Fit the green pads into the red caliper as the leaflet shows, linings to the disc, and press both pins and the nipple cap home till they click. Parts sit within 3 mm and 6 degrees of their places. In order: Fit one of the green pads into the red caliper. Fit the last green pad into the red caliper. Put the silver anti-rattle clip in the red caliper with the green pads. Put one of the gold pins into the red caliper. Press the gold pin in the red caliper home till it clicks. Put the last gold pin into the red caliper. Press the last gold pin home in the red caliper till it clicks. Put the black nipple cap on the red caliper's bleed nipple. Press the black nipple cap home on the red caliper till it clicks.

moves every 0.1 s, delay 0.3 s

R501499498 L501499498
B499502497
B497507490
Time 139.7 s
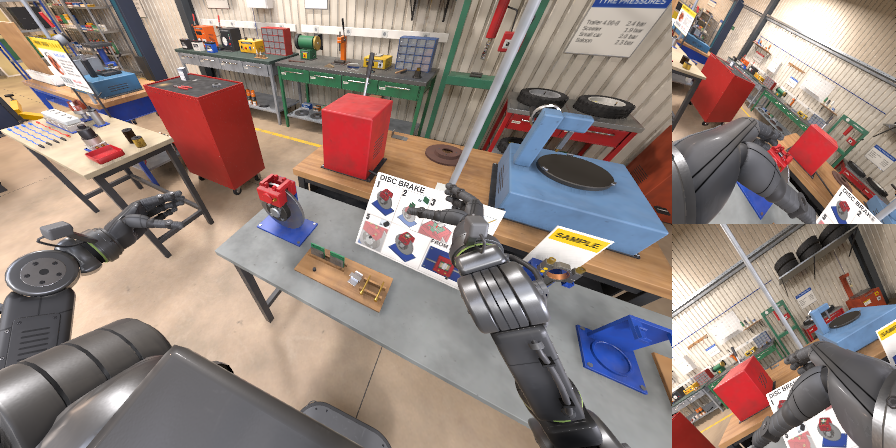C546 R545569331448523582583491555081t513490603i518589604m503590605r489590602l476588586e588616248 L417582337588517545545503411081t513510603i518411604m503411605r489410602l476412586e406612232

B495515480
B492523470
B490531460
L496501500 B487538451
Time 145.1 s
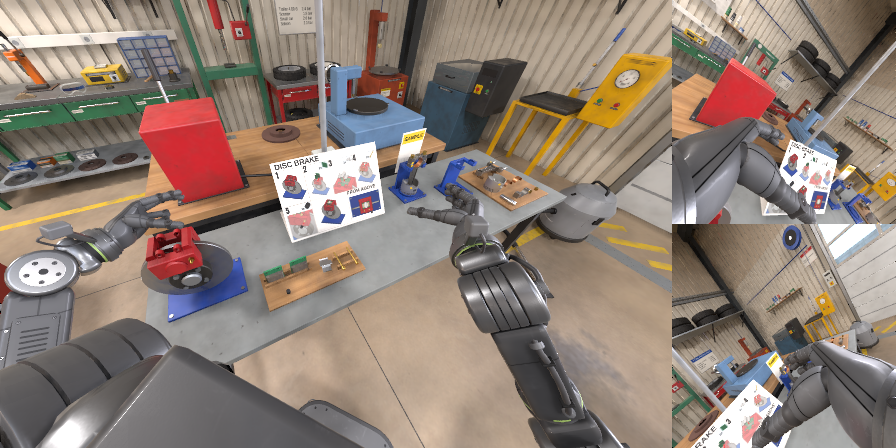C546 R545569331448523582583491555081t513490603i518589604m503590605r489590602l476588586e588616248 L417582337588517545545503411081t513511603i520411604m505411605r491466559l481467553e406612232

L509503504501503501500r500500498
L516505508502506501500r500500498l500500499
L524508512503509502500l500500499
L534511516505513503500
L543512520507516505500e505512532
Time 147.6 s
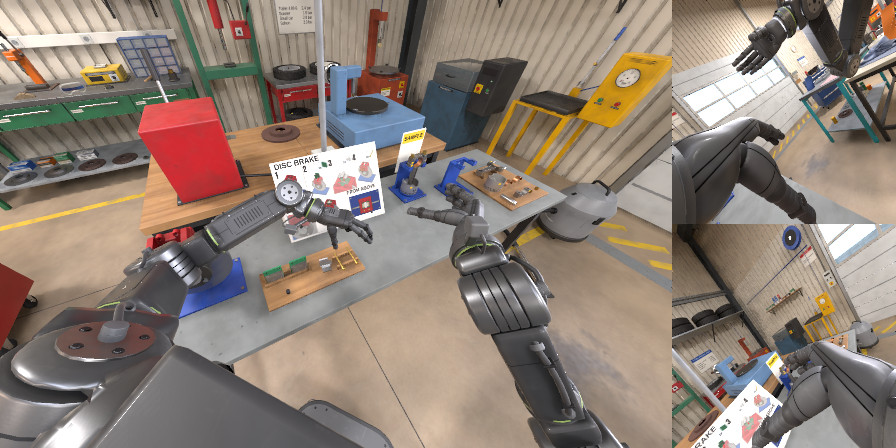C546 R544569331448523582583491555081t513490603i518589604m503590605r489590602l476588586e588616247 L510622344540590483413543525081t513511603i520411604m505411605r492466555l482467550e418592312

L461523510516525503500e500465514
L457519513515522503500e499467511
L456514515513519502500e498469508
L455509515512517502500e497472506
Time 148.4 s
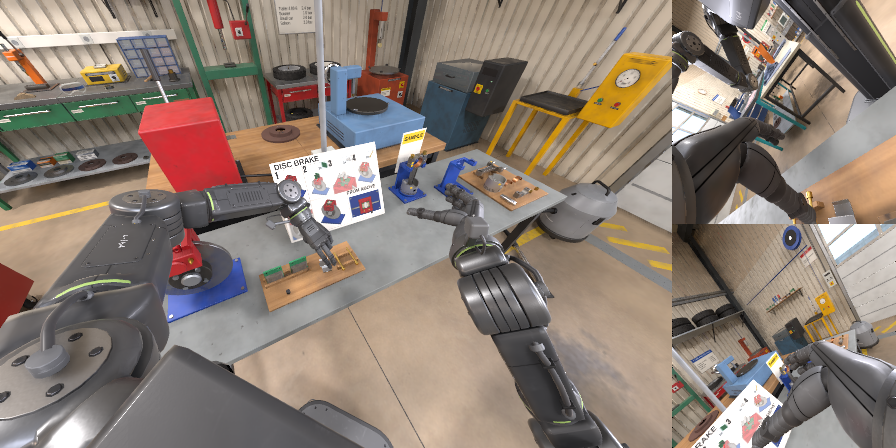C546 R544569331448523582583491555081t513490603i518589604m503590605r489590602l476588586e588616247 L486638350528596501443515581081t513511603i520411604m505411605r492466555l482467550e417570320

L474499508505506500500e498486500
L480499506504505500500e499490500
L486498503503503500500
hold
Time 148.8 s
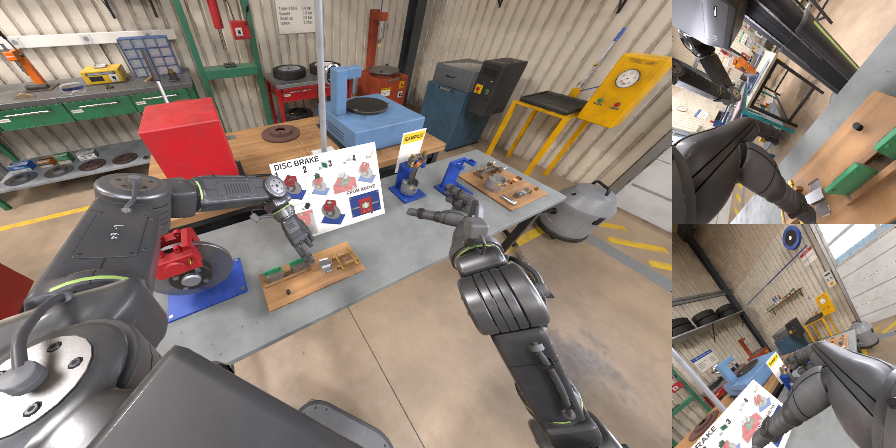C546 R545570331448523582583491555081t513490603i518589604m503590605r489590602l476588586e588616247 L473639355529596506453508588081t513511603i520411604m505411605r492466555l482467550e416564320

L497499500
hold
hold
hold
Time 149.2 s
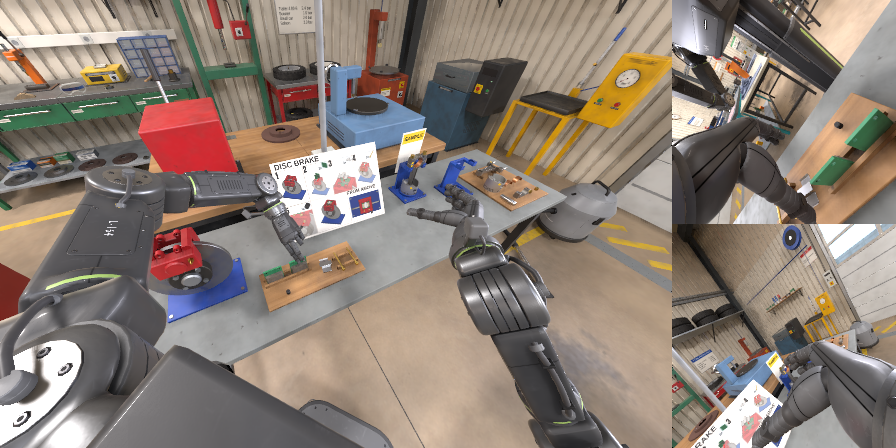C546 R545570331448523582583491555081t513490603i518589604m503590605r489590602l476588586e588616247 L468639357529595509456505590081t513511603i520411604m505411605r492466555l482467550e415562320

hold
hold
L501498497
hold
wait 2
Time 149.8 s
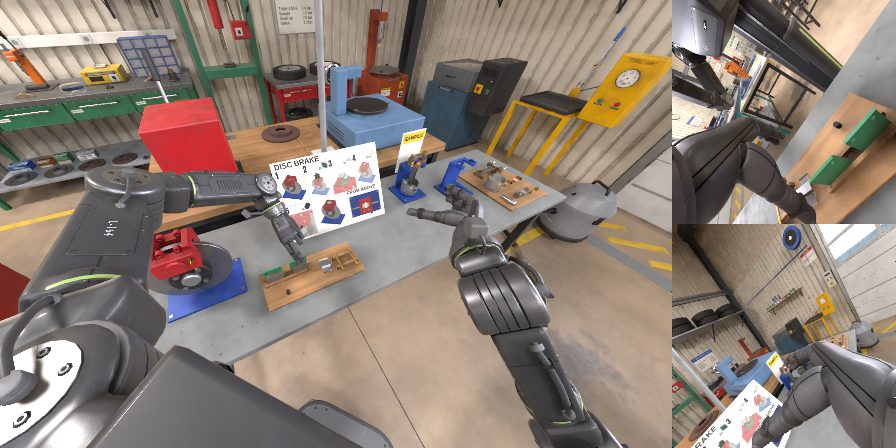C546 R545570331448523582583491555081t513490603i518589604m503590605r489590602l476588586e588616247 L468639357529595509456505590081t513511603i520411604m505411605r492466555l482467550e415562320

hold
L501505499t500495501i500508501m500506500
L501513499t500489501i500514501m500511500
L500524499500501501500t500489501i500514501m500512500
L499532499t500487500i500511500m500512500
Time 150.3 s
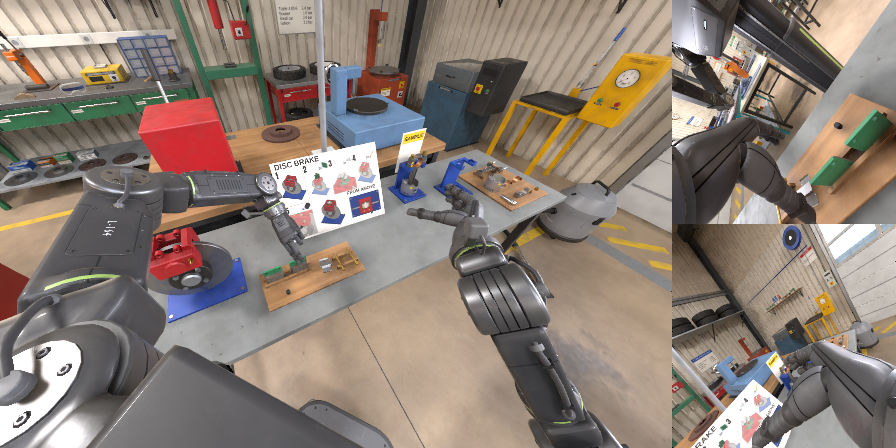C546 R545570331448523582583491555081t513490603i518589604m503590605r489590602l476588586e588616247 L468639357529595509456505590081t513510604i520413605m505412605r492466555l482467550e415563320

L500534499t500488500i500511500m500512500e516518506
L500531498t500488500i500511500m500512500e515515505
L501523498t500487500i500511500m500512500e511513503
L500516498t500489500m500512500e507512501
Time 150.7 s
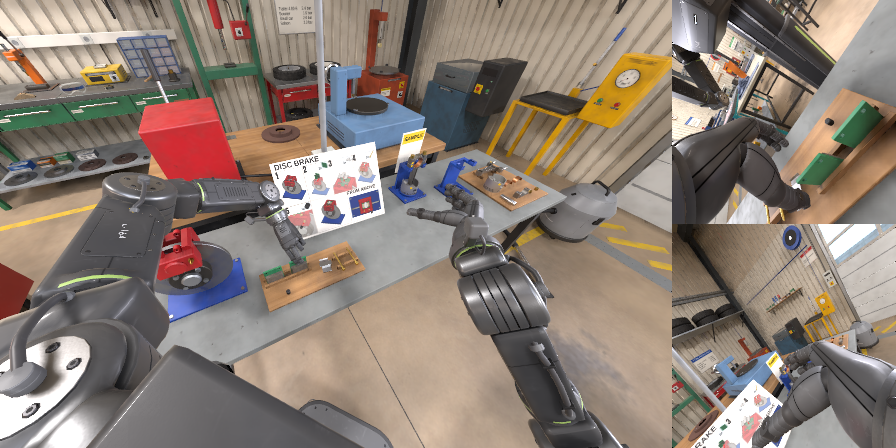C546 R545570331448523582583491555081t513490603i518589604m503590605r489590602l476588586e588616247 L468649357528596508457505590053t513494604i520430606m505427605r492466555l482467550e419568321

L500509498t500491500i500506500m500505500
Lt500497500i500504500m500505500
Lt500497500
Lt500497499i500503499m500504499
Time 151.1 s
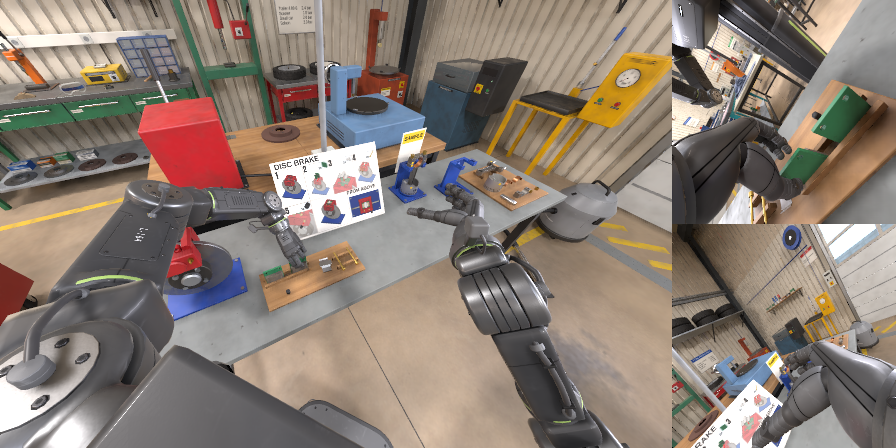C546 R545569331448523582583491555081t513490603i518589604m503590605r489590602l476588586e588616247 L468655356528596508457505590028t513481605i520441606m505441605r492466555l482467550e421571322

L501499499t500498500i500503500m500502500
Lt500496500i500505500m500505500
hold
Lt500496500i500506500m500505500
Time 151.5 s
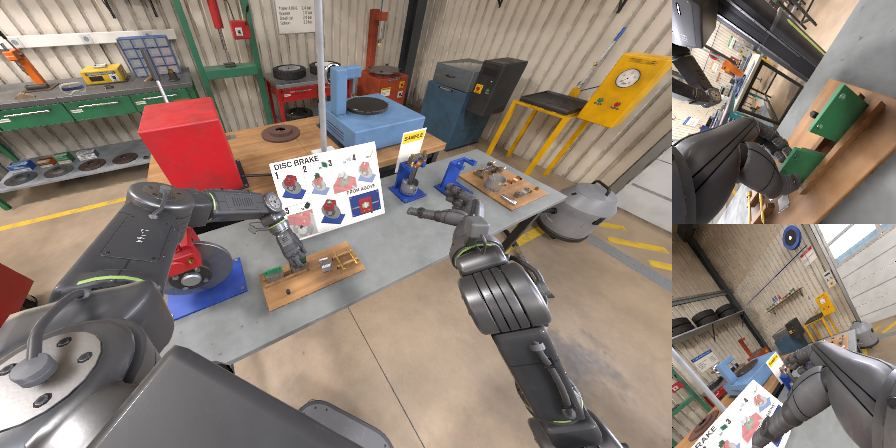C546 R545569331448523582583491555081t513490603i518589604m503590605r489590602l476588586e588616247 L468656356528596508457505590021t513478604i520445605m505444605r492466555l482467550e421572322

Lt500496500i500506500m500505500
Lt500496500i500506500m500505500
Lt500496500i500506500m500505500
Lt500495500i500506500m500505500
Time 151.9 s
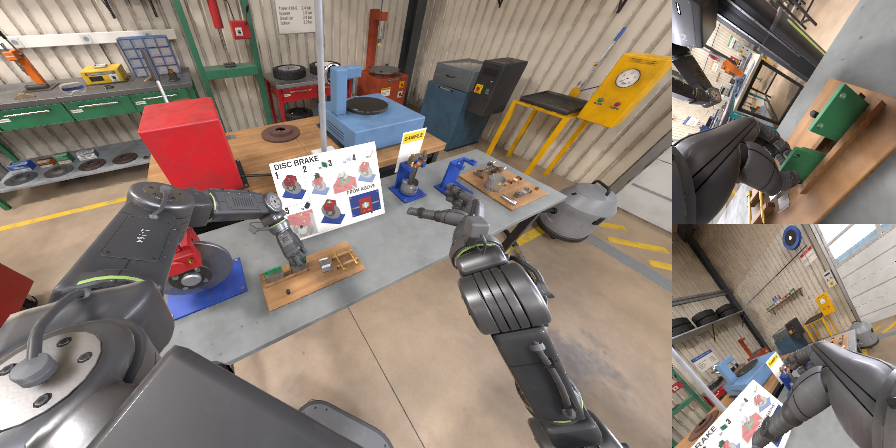C546 R545569331448523582583491555081t513490603i518589604m503590605r489590602l476588586e588616247 L468656357528596508457505590011t513474604i520451606m505450605r492466555l482467550e421572322

Lt500495500m500505500
Lt500499500i500503499m500501500
Lt500494498i499504498m500502498r500500499l500500499
Lt501489495i498506497m499503497r500500497l500500498
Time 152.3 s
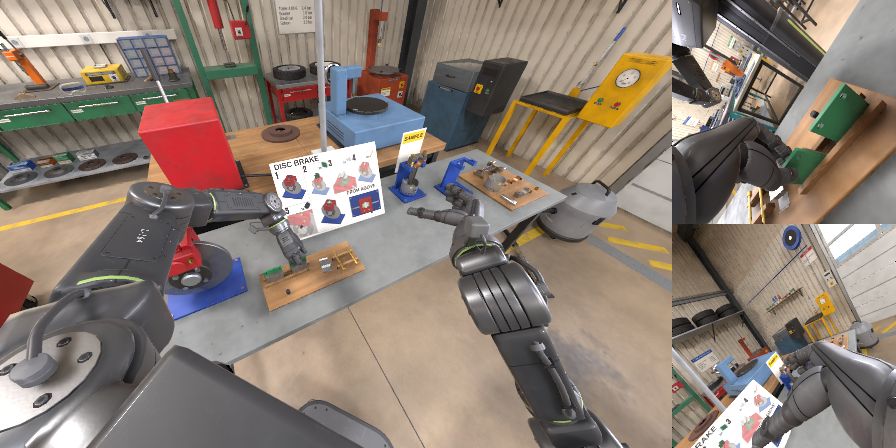C546 R545569331448523582583491555081t513490603i518589604m503590605r489590602l476588586e588616247 L468656357528596508457505590002t513470605i520456606m505455606r492466555l482467550e421572322

Lt501487495i498507497m499504497l501500498
Ll501499498
Lm500505498r500500498l501499498
Li498508497r500500498
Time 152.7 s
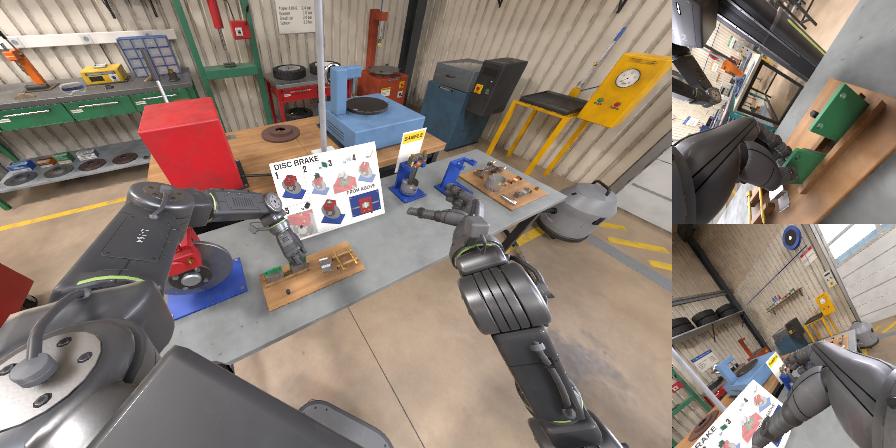C546 R545569331448523582583491555081t513490603i518589604m503590605r489590602l476588586e588616247 L468656357528596508457505590001t513469604i520456606m505455605r492466553l482467548e421572322

L500496499r500500498l500500498
L500492499
L500484499r500500498l500500498
L500476499
L501471499
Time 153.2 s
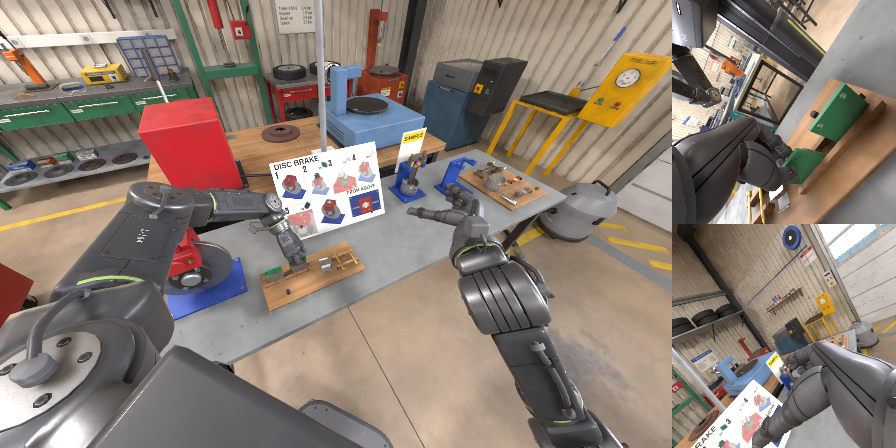C546 R545569331448523582583491555081t513490603i518589604m503590605r489590602l476588586e588616247 L468655356528596508457505590001t513469604i521456606m505456605r492466551l482466546e421571322

L501473498r500499498l500499498
L501479499
hold
hold
